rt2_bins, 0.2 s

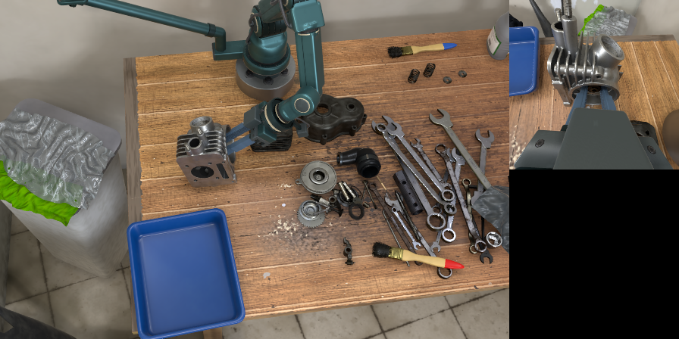R 239 -123 81, -11 -66 -74, -99 16 0, 24. Camera 916 -188 1165, -49 9 -87, 13 99 3

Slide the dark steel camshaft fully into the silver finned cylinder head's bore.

0 128 129 128 125 129 130 211
